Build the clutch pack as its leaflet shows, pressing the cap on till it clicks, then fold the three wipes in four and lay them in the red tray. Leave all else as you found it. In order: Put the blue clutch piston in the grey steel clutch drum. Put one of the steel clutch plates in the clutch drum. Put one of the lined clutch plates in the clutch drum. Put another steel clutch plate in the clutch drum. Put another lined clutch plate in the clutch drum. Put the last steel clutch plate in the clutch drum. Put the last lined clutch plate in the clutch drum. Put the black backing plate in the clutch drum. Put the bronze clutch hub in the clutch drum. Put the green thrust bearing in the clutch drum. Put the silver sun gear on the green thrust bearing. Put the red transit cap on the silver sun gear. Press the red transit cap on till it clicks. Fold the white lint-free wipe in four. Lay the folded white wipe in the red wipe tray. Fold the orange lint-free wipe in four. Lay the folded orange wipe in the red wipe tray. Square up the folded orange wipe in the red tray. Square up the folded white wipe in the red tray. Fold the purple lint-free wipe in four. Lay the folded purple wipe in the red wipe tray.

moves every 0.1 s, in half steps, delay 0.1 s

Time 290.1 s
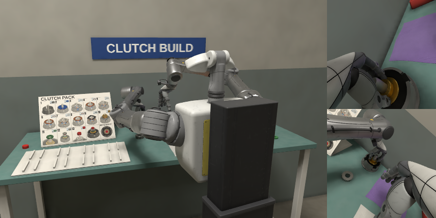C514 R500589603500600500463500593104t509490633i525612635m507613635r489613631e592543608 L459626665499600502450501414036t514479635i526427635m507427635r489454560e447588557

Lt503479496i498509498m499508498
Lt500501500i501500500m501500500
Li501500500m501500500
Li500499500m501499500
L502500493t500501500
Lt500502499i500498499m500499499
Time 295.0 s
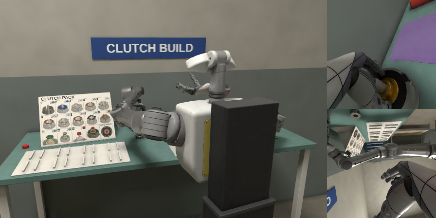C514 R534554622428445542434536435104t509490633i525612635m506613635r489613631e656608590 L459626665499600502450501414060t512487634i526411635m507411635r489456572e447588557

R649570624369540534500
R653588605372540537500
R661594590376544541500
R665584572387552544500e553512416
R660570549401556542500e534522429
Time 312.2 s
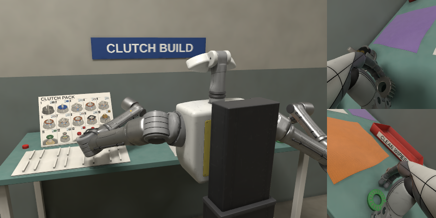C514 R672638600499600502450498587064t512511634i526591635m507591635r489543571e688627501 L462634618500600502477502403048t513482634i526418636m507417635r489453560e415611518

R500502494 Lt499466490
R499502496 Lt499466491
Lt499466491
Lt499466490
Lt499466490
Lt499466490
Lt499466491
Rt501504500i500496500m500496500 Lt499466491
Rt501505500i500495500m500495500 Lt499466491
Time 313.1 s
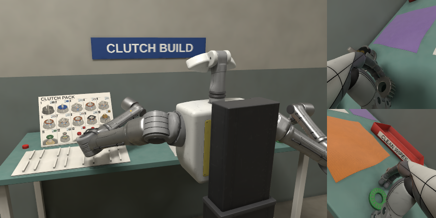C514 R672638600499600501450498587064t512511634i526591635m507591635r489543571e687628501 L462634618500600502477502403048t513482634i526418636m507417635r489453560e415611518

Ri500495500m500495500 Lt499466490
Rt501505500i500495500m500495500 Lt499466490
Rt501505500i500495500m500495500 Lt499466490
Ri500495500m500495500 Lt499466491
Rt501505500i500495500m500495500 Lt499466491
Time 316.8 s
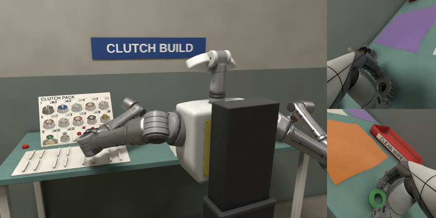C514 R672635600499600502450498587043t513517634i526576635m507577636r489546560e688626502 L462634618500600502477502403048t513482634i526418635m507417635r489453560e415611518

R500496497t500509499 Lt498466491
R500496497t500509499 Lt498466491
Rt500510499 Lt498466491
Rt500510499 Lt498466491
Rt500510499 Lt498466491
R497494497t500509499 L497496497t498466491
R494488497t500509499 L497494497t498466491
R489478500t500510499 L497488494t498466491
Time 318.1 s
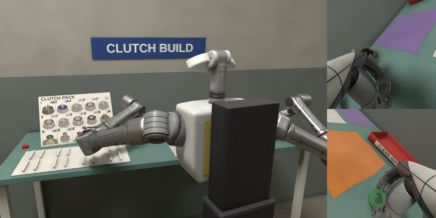C514 R666624601499600502451498587043t513517634i526576635m507577636r489546560e691621506 L461629617500600502477502403048t513482634i526418635m507417635r489453560e414608518

R419460519500496500500t500510499 L486462483500496500500t498466491
R410476522500494500500t500510499 L485462481500494500500t498466491
R409486523501492501500t500510499 L483464480501490501500t498466491
R407490525501492501500t500509499 L482468478501488501500t498466490
R407490525501494501500t500509499 L481470477501488501500t498466490
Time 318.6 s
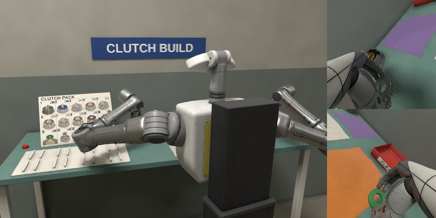C514 R645615607500600501446499584043t513517634i526576635m507577636r489546560e694613521 L458620613500600502482502402048t513482634i526418635m507417635r489453560e411603516

R406490523501494501500t500510499e494472572 L478472477500486500500t498466491
R408492522501494501500t500510499 L482476478500486500500t498466491
R407492525501492501500t500510499 L483478480501488501500t498466491
R407492525501492501500t500509499 L485480481501490501500t498466490
R407490525500494503500t500509499 L486482486500490500500t498466490
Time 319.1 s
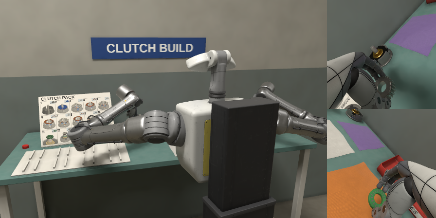C514 R620614614500600501441500581043t513517634i526576635m507577636r489546560e693603540 L453614608499600503494503400048t513482634i526418635m507417635r489453560e408600512

R407490525500494503500t500510499 L490486490t498466491
R407490525503492503500t500510499e470458581 L495490491500496500500t498466491
R407490525503492503500t500510499e457474585 Lt498466491e497494500
R407490525503492503500t500509499e448492588 Lt498466490
R406490526503492503500t500509499e437512591 Lt498466490
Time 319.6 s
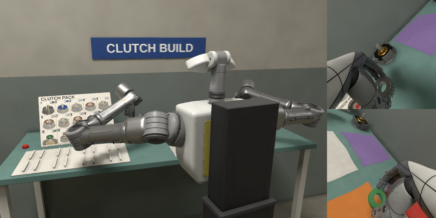C514 R596612621501600500436500577043t513517634i526576635m507577636r489546560e686590562 L451612605498600503500503400048t513482634i526418635m507417635r489453560e407599510

R405492525500494503500t500510499e423532593 L500498497t498466491
R405492525500494503500t500510498 Lt498466491
R405490525501492501500t500510498 Lt498466491
R426492518t500509499 Lt498466490
R463494508501496501500t500509499i499496499 Lt498466490
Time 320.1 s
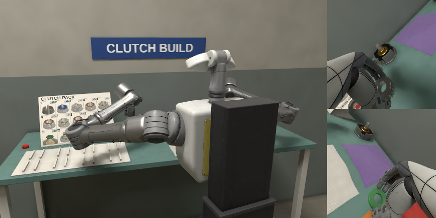C514 R571610629500600500432500573043t513517634i526576635m507577636r489546560e667594585 L451612606498600503500503400048t513482634i526418635m507417635r489453560e407598510

Rt500509499 Lt498466490
Rt500510499 Lt498466491
R500498497501500501500t500510499 Lt498466491
R499498499t500510499 Lt498466490
Rt500510499 Lt498466490
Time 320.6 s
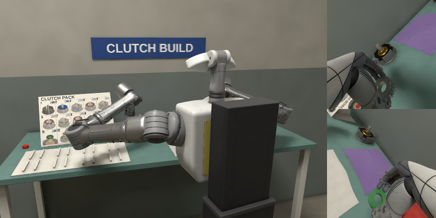C514 R567610630500600500431499572043t513517634i526576635m507577636r489546560e663595588 L451611605498600503500503400048t513482634i526418635m507417635r489453560e407598510

Rt500510499 Lt498466490
R503498497t500510499 Lt498466490
Rt500510499 Lt498466490
R501498499t500510499 Lt498466491
Rt500510499 Lt498466491
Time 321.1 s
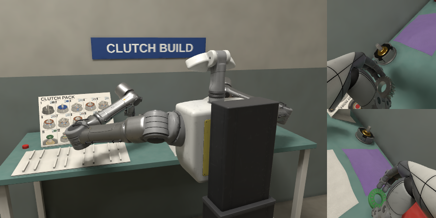C514 R567610630499600500431499572043t513517634i526576635m507577636r489546560e663595588 L451611605498600503499503400048t513482634i526418635m507417635r489453560e407598510

Rt500510499 Lt498466490
Rt500510499 Lt498466490
Rt500510499e514460497 Lt497466490
Rt500510499e524422493 Lt497466490
Rt500510499e524408491 Lt497466490
Rt500510499e521414488 Lt497466490
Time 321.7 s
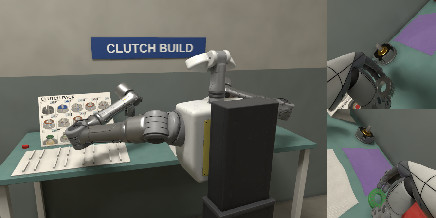C514 R567610630500600501431500572043t513517634i526576635m507577636r489546560e666587587 L451611606498600503499503400048t513482634i526418635m507417635r489453560e407598510

Rt500510499e514418489 Lt497466490e501500504
Rt500510499e510422488 Lt497466490
Rt500510498e506432489 Lt497466491
Rt500509498e502438490 Lt497466490
Rt500505499i500496500m500495499e496444493 Lt497466490
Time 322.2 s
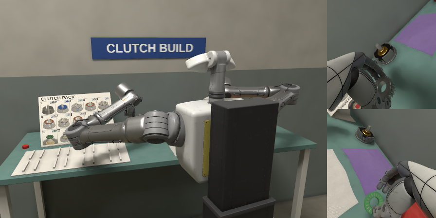C514 R567610630500600500431500572033t514524633i525573634m507574635r489546560e670566584 L450611605498600503500503400048t513482634i526418635m507417635r489453560e407598510

Rt499497501i500502501m500500501r500497511e494452494 Lt497466490
Rt500500502i500499501m500498501e492462497 Lt497466490
Rt500501501i500497501m500497501 Lt497466490
Rt501504500m500495500 Lt497466490
Rt501505500i500495500m500495500 Lt497466490
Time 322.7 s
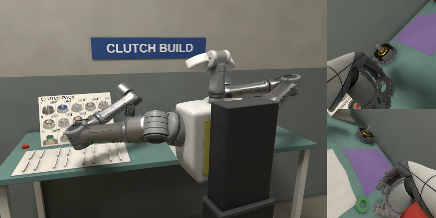C514 R567610630500600500431499572026t515527634i525570636m507569635r489543571e669554582 L450611605498600503499503400048t513482634i526418635m507417635r489453560e407598510

Rt501504500i500494500m500495500 Lt497466490
Rt501504500i500494500m500495500 Lt497466490
Rt501504500i500494500m500495500 Lt497466490
Ri500494500m500495500 Lt497466490
Rt501504501i500494500m500495500 Lt497466490
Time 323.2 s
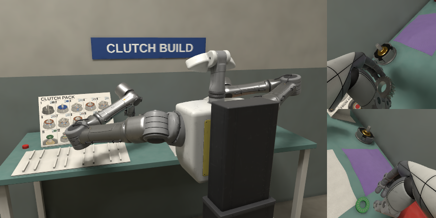C514 R567610630500600500431499572013t516533634i525563636m507562635r489543571e669554582 L451611605498600503499503400048t513482634i526418635m507417635r489453560e407598510

Rt501504501i500494500m500495500 Lt497466490
Rt501505500m500496500 Lt497466490
Rt500501500i500507500m500506500 Lt497466490
R500500497500502500500t499496500i500513501m500511500 Lt497466490
R500500497500504500500t499492500i500514500m500514500 Lt497466490
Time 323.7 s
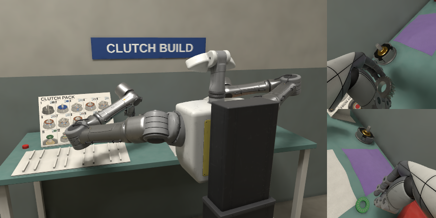C514 R567610630500600500431499572005t516538635i525559636m507559635r489543571e669554582 L451611605498600503499503400048t513482634i526418635m507417635r489453560e407598510

R499504499500506500500t498490499i500512499m500512500 Lt497466490
R499506499500508500500t498489500i500510499m500512500 Lt497466490
R500508500500512500500t498489500i500511500m500511500 Lt497466490
R499510501500516500500t498489500i500511500m500511500 Lt497466490
R497512500501518499500t498489500i500511500m500511500 Lt497466490
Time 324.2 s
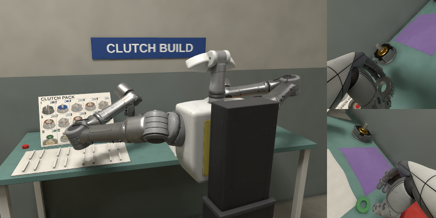C514 R566612631499600500437500578040t514523635i525579636m507579635r489543571e668556583 L450611605498600503499503400048t513482634i526418635m507417635r489453560e407598510

R497514500501518499500t499491500i500509500m500509500 Lt497466490
R497514500500518500500 Lt497466490
R497514500500518500500 Lt497466490
R496514498500518500500 Lt497466490
R497514500500520500500 Lt497466490
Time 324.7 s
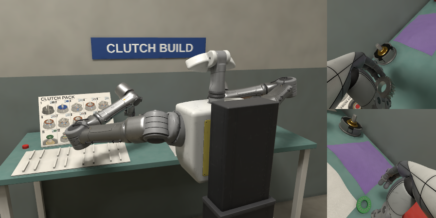C514 R566616631500600500451500587061t512512634i525589636m507590635r489543571e665559587 L451611605498600503499503400048t513482634i526418635m507417635r489453560e407598510

R497516500500520500500 Lt497466490
R497518500501518499500 Lt497466490
R497518500501518499500 Lt497466490
R496518501500518500500 Lt497466490
R496522501500518500500 Lt497466490
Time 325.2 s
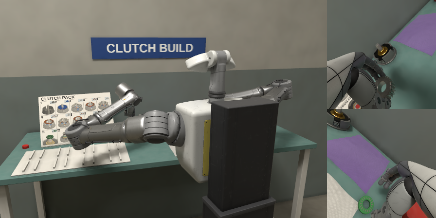C514 R565621632500600500467500594061t512512634i525589636m507590635r489543571e661564591 L450611605498600503499503400048t513482634i526418635m507417635r489453560e407598510

R497526500500518500500 Lt497466490
R499534499500514500500 Lt497466490m500518494
R499536499501510499500e486520514 Lt497466490
R499532499 Lt497466490
R500524497 Lt497466491m499517495
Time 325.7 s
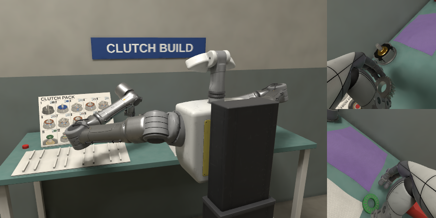C514 R564629633500600500480500598061t512512634i525589636m507590635r489543571e658569594 L450611605498600503499503400048t513482634i526418635m508417635r489453560e407598510

R503516497 Lt497465491
R501510499 Lt497465491
Lt497465491
Lt497465491i498517497
Lt497465491
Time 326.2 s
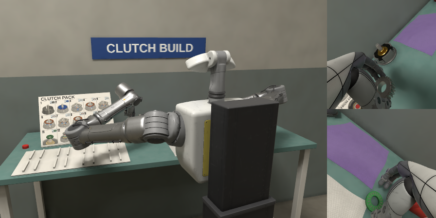C514 R564633633500600500480500598061t512512634i525589636m507590635r489543571e658571594 L451611605498600503499503400048t513482634i526418635m507417635r489453560e407598510

Lt497465490
Lt497465490
Lt497465490
R500502497 Lt497465490
R500504497 Lt497465490i498517496
R501508499 Lt497465490
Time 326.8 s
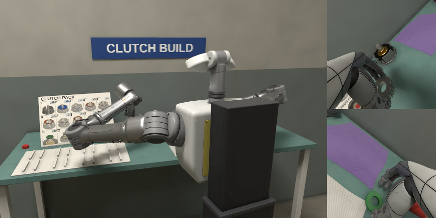C514 R564634632500600500480500598061t512512634i525589636m507590635r489543571e658571595 L450611605498600503499503400048t513482634i526418636m507417635r489453560e407598510

R501510499 Lt497465490
R503512497 Lt497465490
R502512496 Lt497465490
R500512497 Lt497465490
R500510497 Lt497465490
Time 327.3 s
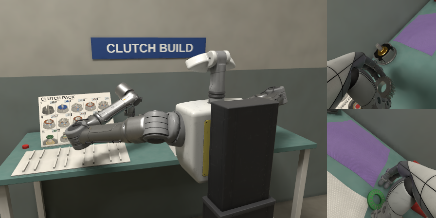C514 R564637632500600500480500598061t512512634i525589636m507590635r489543571e658573595 L450611605498600503499503400048t513482634i526418635m507417635r489453560e407598510

R500506497 Lt497465490
R500504497 Lt497465490
Lt497465490
Lt497465490
Lt497465490
Rt500500499i500500499 Lt497465490
Lt497465490
Rt501504500i500498500m500498500 Lt497465490
Rt501505500i500495500m500495500 Lt497465490
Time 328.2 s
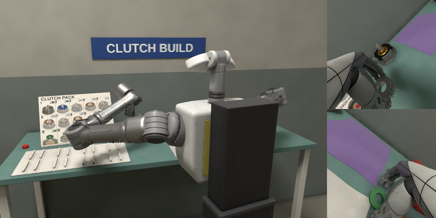C514 R564638633500600501480500598061t512513634i525589635m507590635r489543571e658574595 L450611605498600503499503400048t513482634i526418635m507417635r489453560e407598510

R503502497501500501500 Lt497465490
Rt501504500i500495500m500495500 Lt497465490
R501502499t501504500i500495500m500495500 Lt497465490
Rm500495500 Lt497465490
Rt501504500i500495500m500495500 Lt497465490
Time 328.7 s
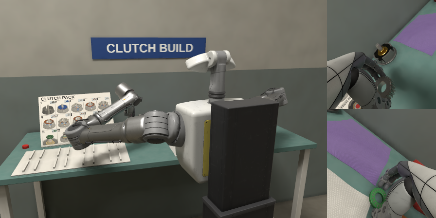C514 R564638632500600501480499598050t513516634i525581635m507583635r489543571e658574594 L450611605498600503499503400048t513482634i526418635m507417635r489453560e407598510

Ri500496500m500495500 Lt497465490
Rt501505500i500496500m500495500 Lt497465490
Rt500501500i500495500m500495500 Lt497465490
Ri500501500m500498500 Lt497465490
Rt500506500i500499500 Lt497465490
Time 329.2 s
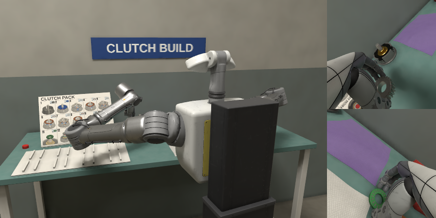C514 R564638633500600501480499598046t513515634i526576635m507578636r489543571e658574594 L450611605498600503499503400048t513482634i526418635m507417635r489453560e407598510

Rt501511499i500498499m500497499r500500497 Lt497465490
Rt501515498i499495499m500495498 Lt497465490
R501500499t501514498r500500497 Lt497465490
R500498500t501514498i499495499m500494498r500500497 Lt497465490
R500496500t501513498i500494499r500500497 Lt497465490
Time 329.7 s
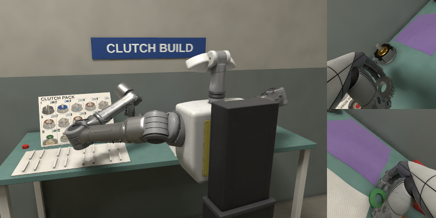C514 R564638632500600501480499598044t513517634i525577635m507578635r489544567e658574594 L450611605498600503499503400048t513482634i526418635m507417635r489453560e407598510

R501492499t501513499r500500497 Lt497465490
R500490497t501513499r500501497 Lt497465490
R500488497t501513499r500501497 Lt497465490
R500488497t501513498r500501497 Lt497465490
R501488499t501513498 Lt497465490
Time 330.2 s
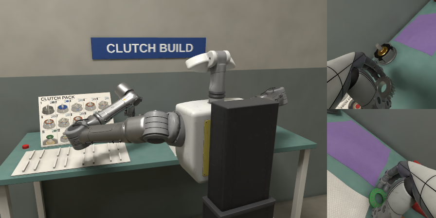C514 R564636632500600501480499598043t513517634i526576635m507578635r489545562e658573594 L450611605498600503499503400048t513482634i526418635m507417635r489453560e407598510

R501490499t501513498r500501498 Lt497465491
R501492499t501513498 Lt497465491
Rt501513498r500502499 Lt497465490
Rt501513498 Lt497465490
Rt501513498 Lt497465490
Rt501513498 Lt497465490
Rt501513498 Lt497465490
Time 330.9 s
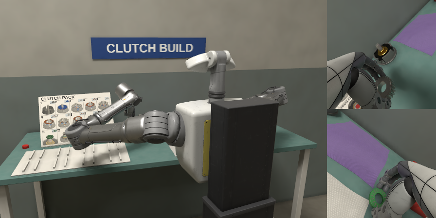C514 R564635633500600501480499598043t513518634i526577635m507578635r489547560e658572594 L450611605498600503499503400048t513482634i526418635m507417635r489453560e407598510

Rt501513498m499494499 Lt497465491
Rt501513498 Lt497465491
Rt501513498 Lt497465490
Rt501512498i499494499 Lt497465490
Rt501512498 Lt497465490
Rt501512498m500494498 Lt497465491
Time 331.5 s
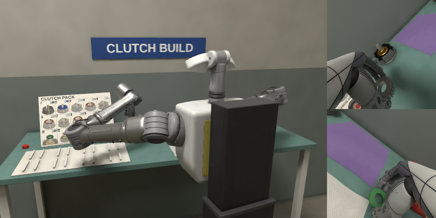C514 R564635633500600501480499598043t513518634i526577635m506578636r489547560e658572594 L450611605498600503499503400048t513482634i526418635m507417635r489453560e407598510

Rt501512498 Lt497465491
Rt500512499 Lt497465490
Rt500513499 Lt497465490
Rt500513499 Lt497465490
Rt500513498 Lt497465491
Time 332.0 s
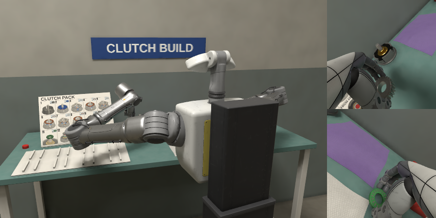C514 R564635633500600501480499598043t513517634i526577635m507578635r489547560e658572594 L450611605498600503499503400048t513482634i526418635m507417635r489453560e407598510

Rt500513498 Lt497465491
Rt500513498 Lt497465490
Rt500513498 Lt497465490
Rt500513498 Lt497465490
Rt500513498 Lt497465491
Rt500513498 Lt497465491
Rt500513498 Lt497465490
Rt500513498 Lt497465490
Rt500513498 Lt497465490
R497496497t500513498 Lt497465491
R494494500t500513498 Lt497465491
R490492501t500513498 Lt497465490
R484492501t500513498 Lt497465490
R480490502t500513498 Lt497465490
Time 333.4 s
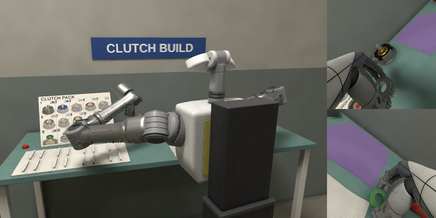C514 R563634633500600501480499598043t513518634i526577635m507578635r489547560e656572595 L450611605498600503499503400048t513482634i526418635m507417635r489453560e407598510

R476488504t500513498 Lt497465490
R470484506t500513498 Lt497465490
R463482508500498500500t500513498 Lt497465490
R459482509500496500500t500513498e464494523 Lt497465490
R452484510500492500500t500513498e460496525 Lt497465490
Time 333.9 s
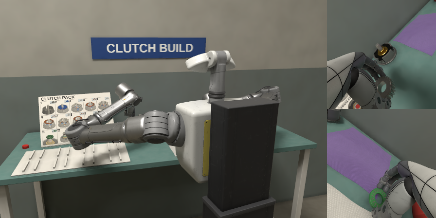C514 R555631635500600501479499598043t513518634i526577635m507578635r489547560e649572600 L450611605498600503500503400048t513482634i526418635m507417635r489453560e407598510

R447486512500488500500t500513498e458500523 Lt497465490
R443490513500484500500t499513498e454506522 Lt497465490
R437490516501480501500t499513498e454504522 Lt497465490
R436488517501478501500t499513498 Lt497465490
R437490516501478501500t499513498 Lt497465490
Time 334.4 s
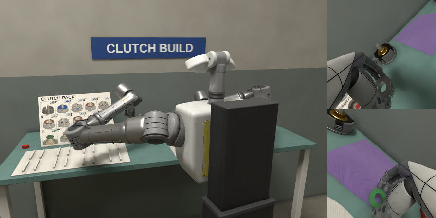C514 R539628639500600500465500594043t513518634i526577635m507578635r489547560e637572606 L450611606498600503500503400048t513482634i526418635m507417635r489453560e407597510

R436494514500478500500t499513498 Lt497465490
R436492517501478501500t499513498 Lt497465490
R435490518501478501500t499513498 Lt497465490
R436490517501478501500t499513498 Lt497465490
R436486517501478501500t499513498 Lt497465490
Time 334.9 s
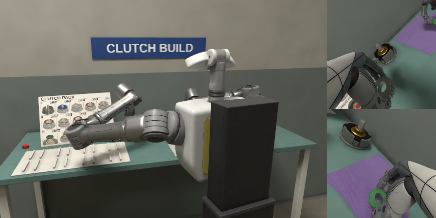C514 R523627644500600500449500586043t513518634i526577635m507578635r489547560e626572610 L450612605498600503499503400048t513482634i526418635m507417635r489453560e407597510

R437484516501478501500t499513498 Lt497465490
R437480516501480501500t499513498 Lt497465490
R439478517501482501500t499513498e443490507 Lt497465490
R440476518501482501500t499513498e443486504 Lt497465490
R442472517501482501500t499513498 Lt497465490
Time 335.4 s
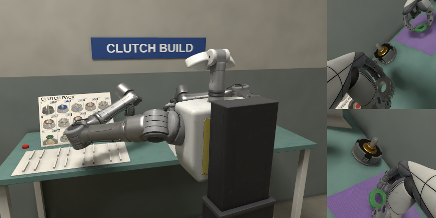C514 R506623649501600500433500574043t513518634i526577635m507578635r489547560e611571612 L450612605498600503500503400048t513482634i526418635m507417635r489453560e407597510

R444468517501482501500t499513498 Lt497465490
R444464517501484501500t499513498 Lt497465490
R446466516501486501500t499513498 Lt497465490
R444466517501486501500t499513498 Lt497465490
R443466516501484501500t499513498 Lt497465490
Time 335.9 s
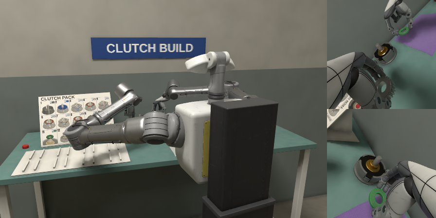C514 R490616654501600500422500563043t513518634i526577635m507578635r489547560e596567612 L450611605498600503500503400048t513482634i526418635m507417635r489453560e407598510

R442472517501484501500t499513498 Lt497465490
R442478517501486501500t499513498 Lt497465490
R442484517503490500500t499513498 Lt497465490
R446490516506490500500t499513498m501495499e416496478 Lt497465490
R449496513506492500500t499513498 Lt497465490
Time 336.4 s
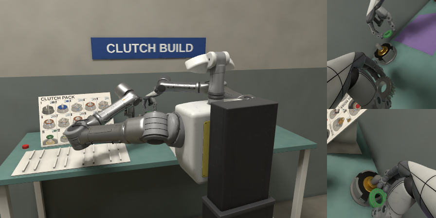C514 R472609660501600500414500551043t513518634i526577635m507578635r489547560e572564608 L450612605498600503500503400048t513482634i526418635m507417635r489453560e407598510

R454498513504494502500t498513498i499494499 Lt497465490
R460502510504494502500t498513498 Lt497465490
R466502511504494502500t498513498m499494498 Lt497465490
R472502508504496502500t498512498 Lt497465490
R479502504504498502500t499512498 Lt497465490
